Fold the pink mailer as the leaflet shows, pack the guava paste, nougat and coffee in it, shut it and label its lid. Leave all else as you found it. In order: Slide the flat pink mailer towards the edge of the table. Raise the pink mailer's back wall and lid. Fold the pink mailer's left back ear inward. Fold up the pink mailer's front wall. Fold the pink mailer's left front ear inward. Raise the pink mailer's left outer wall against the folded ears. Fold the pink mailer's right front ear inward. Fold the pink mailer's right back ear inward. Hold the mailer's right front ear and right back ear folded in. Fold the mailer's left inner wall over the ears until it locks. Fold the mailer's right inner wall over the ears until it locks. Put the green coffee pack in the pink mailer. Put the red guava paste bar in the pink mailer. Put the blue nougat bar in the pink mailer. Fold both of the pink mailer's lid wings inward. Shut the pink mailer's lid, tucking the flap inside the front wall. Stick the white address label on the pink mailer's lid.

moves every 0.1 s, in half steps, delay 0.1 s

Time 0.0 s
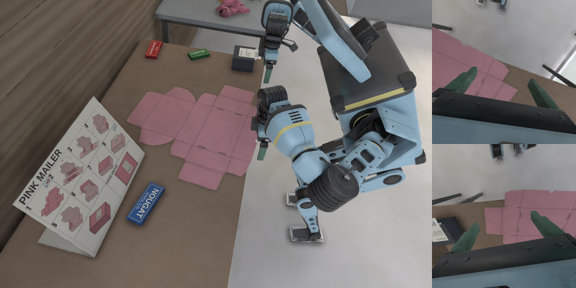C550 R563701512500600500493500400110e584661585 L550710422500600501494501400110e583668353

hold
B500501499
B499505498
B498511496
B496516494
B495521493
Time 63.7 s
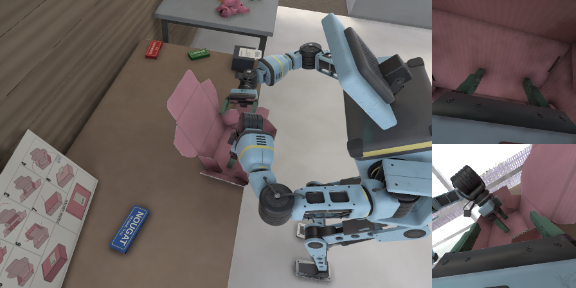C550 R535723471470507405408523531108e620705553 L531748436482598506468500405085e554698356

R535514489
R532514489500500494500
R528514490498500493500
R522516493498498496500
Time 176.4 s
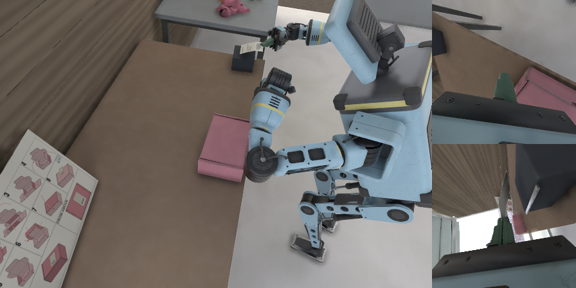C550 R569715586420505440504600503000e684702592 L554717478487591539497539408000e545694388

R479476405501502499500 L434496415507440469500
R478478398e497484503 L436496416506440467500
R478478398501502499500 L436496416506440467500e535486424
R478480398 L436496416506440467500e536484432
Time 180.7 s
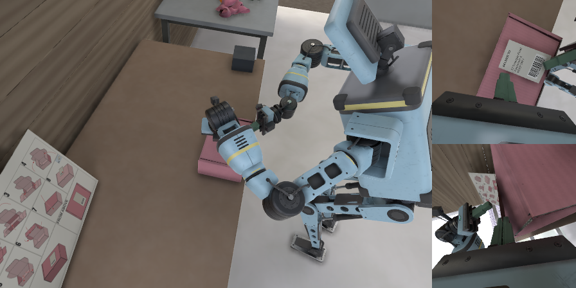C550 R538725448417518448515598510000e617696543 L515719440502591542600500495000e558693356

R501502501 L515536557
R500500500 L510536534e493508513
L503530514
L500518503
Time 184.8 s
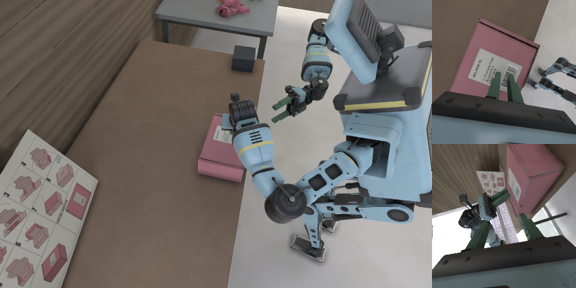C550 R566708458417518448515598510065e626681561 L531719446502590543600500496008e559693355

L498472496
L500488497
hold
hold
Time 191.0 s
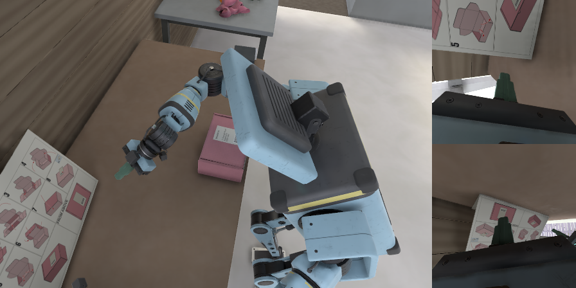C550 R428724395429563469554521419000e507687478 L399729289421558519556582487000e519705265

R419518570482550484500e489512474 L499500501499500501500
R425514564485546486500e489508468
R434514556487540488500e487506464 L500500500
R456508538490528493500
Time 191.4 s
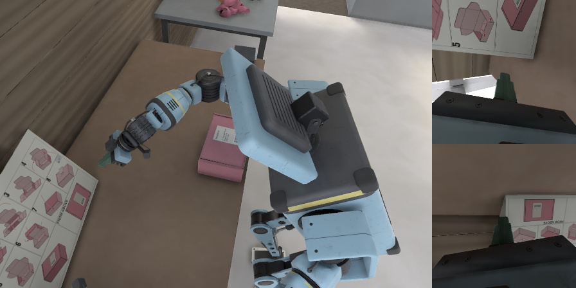C550 R411728410429569487522504403000e505689473 L399728290420557519556582486000e519705265

R477504522494516497500
R490502507499506499500
hold
R500500500
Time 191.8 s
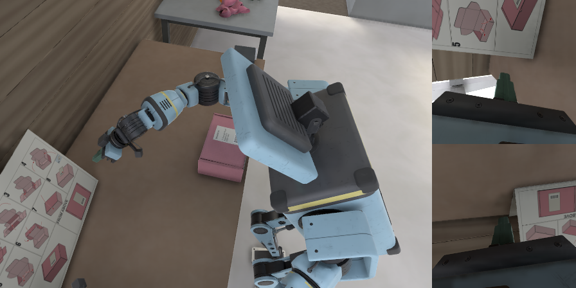C550 R406729415430571492511500401000e503690469 L399728289420557519556582486000e519705265

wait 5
R501498501
hold
hold
hold
R493504499 L493504502
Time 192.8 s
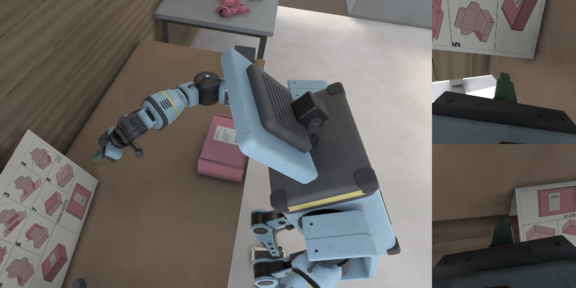C550 R406729415430571492512500401000e503689469 L399728289420557519556582486000e519705265

R483510498 L483510503
R464520494 L465518508
R452524491 L452524513
R453522486 L455524519
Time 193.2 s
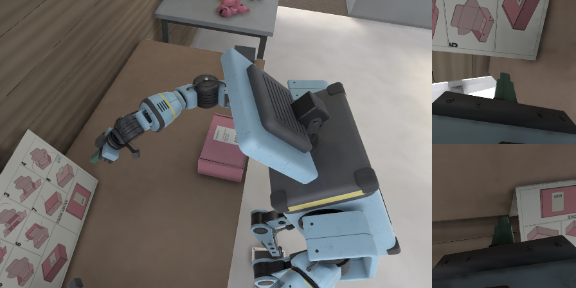C550 R402731414430571492512500401000e502691465 L395730290420557519556582487000e515705270

R463516482 L467516521
R478510477 L481508523
R491504475 L491506524
R496500477 L497502521
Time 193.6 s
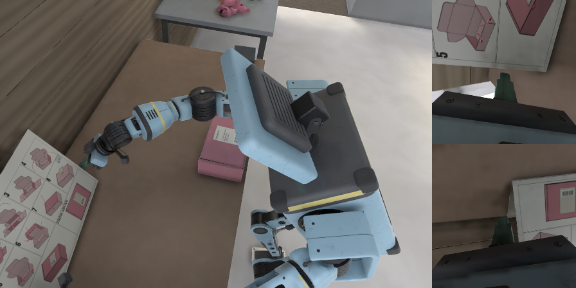C550 R394735411430571492512500401000e500693451 L388734295420557519556582486000e509705280

R498500482 L501500520
R498500487 L501500514
L502500510
R504500496 L502500515
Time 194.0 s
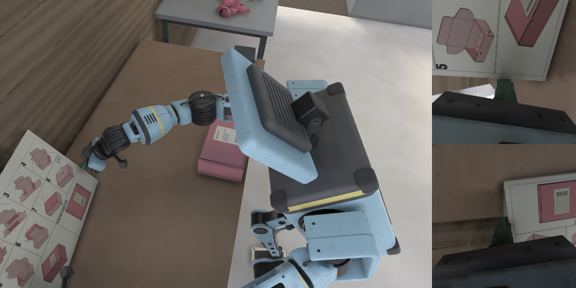C550 R393736407430571492511500401000e500693447 L387735298420557519556582487000e508705281

R511500502500500500500 L505500521
R523500513500502500500 L513500533501504499500
R535498524499502501500e505494568 L520500546501508499500
R544498532499504501500e510492577 L523500554501508501500
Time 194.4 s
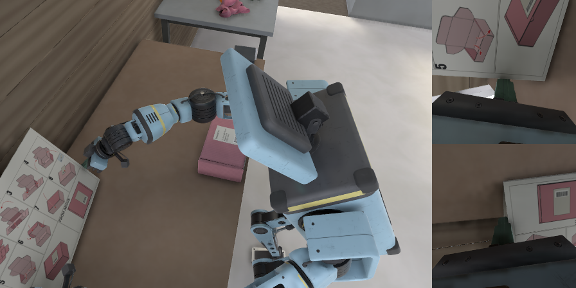C550 R395736410430571494510501400000e500693452 L389735301421558519556582486000e509706280

R548498534500504500500e516494574 L523498557501508501500
R548498534499504499500e518496569 L525498556500508500500
R548498534499504499500 L526498557500508500500
R548500536500504500500 L526498557
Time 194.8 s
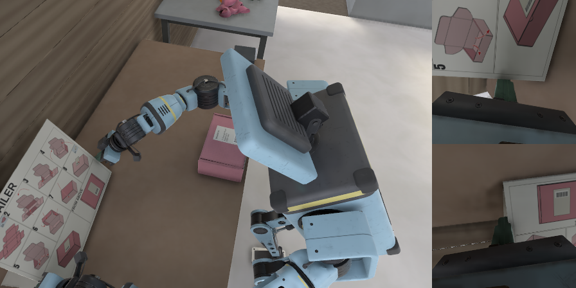C550 R405736419430571496505500400000e503692469 L393735310421558522555582484000e511708277

R548498536499504501500 L525498558503508500500
R548498536499504501500 L525498558503508500500
R548498534500504500500 L526498557501508501500
R548498534500504500500 L526498557500508500500
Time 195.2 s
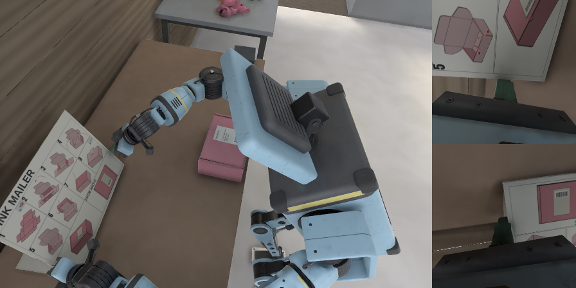C550 R415736428429571500501500400000e509692482 L399735321422558526555582482000e512710276

R548498534500504500500e530492550 L526498557500508500500
R547498535499504499500 L526496557501508501500e500502503
R544498532499504499500 L526496554503508500500e500500503
R535498524499502501500 L522496544e497500506
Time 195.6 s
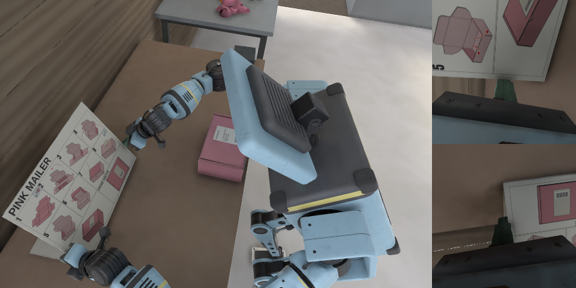C550 R425736437430571503497500400000e515691493 L404735331424557529553582479000e513711276

R525500515 L515498533500504500500
R513498504500500500500 L509498522
R507498495 L503498514
hold
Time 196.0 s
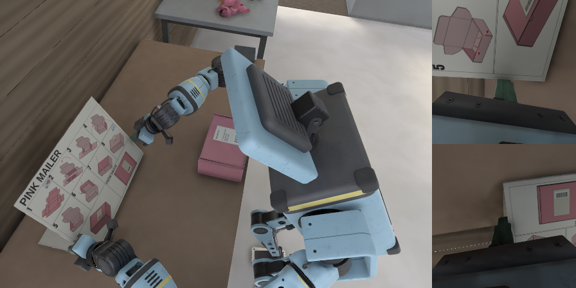C550 R430736443430571504494500400000e519691498 L407735336424558531553582477000e513711276

R501498493
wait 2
R501498499 L502498504
R504498504 L501498499
R506496517 L498496485
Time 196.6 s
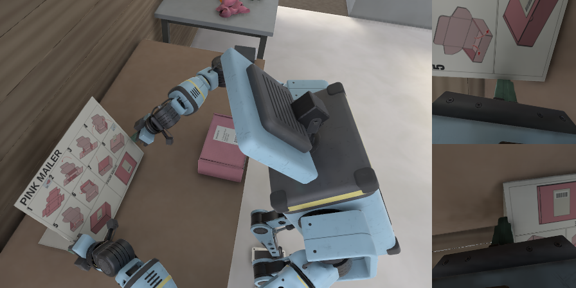C550 R430736443430571504494501400000e519691498 L407735337424558531553582478000e513711276

R514494529 L499494469
R532488527 L517488461
R552478518500500500540 L540476460500500500540
R570464507500500500540 L561464464500500500540
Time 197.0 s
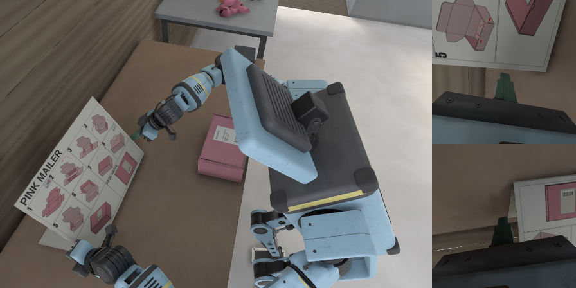C550 R434734447430571504495500400000e524691503 L408734331424557532553582478000e515710272

R582456500500500500540 L574456467501500499540
R585450494500500500540e532474527 L580452470501500499540
R580448490500500500538 L578450474500500500538
R570454489 L567454480
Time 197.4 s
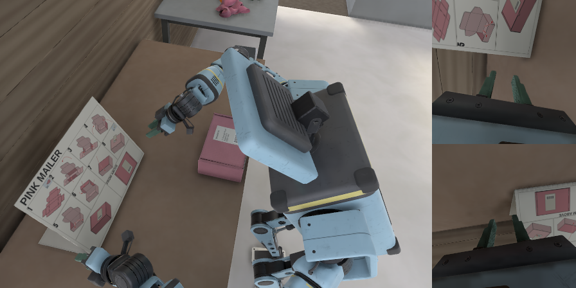C550 R451725447429570503495500400042e532687510 L423724324424557532553582478042e525707259

R555464491 L552462485
R531480496 L529478492
R510492498 L511492497
R501498499
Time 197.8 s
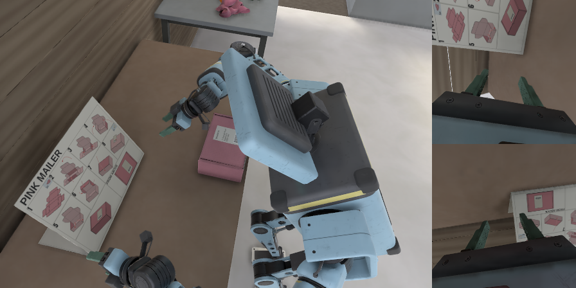C550 R463717446429570503495500400066e535684513 L435716320424557532553582478066e533703252

hold
hold
L500498500
hold
hold
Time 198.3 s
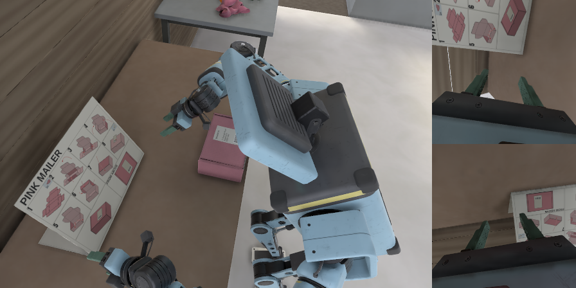C550 R464717445429571503495500400066e535684513 L435716320424557532553582478066e533703252

hold
hold
hold
hold
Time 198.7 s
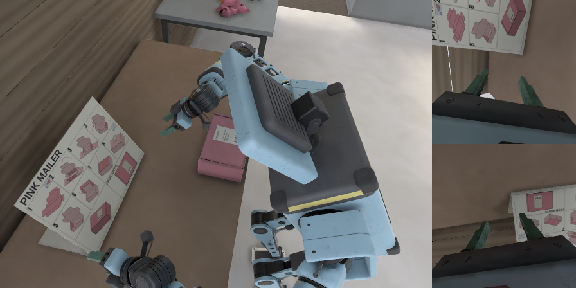C550 R463717445429571503495500400066e535684513 L435716320424557532553582478066e533703252

hold
hold
hold
hold
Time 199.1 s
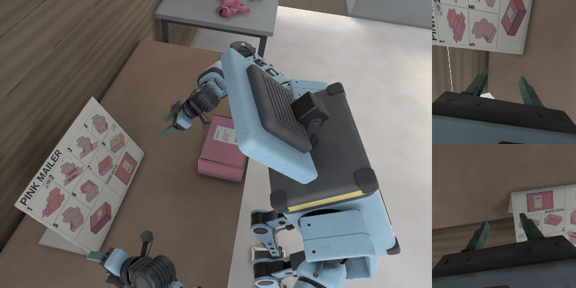C550 R463717445429571503495500400066e535684513 L435716320424557532553582478066e533703252

done
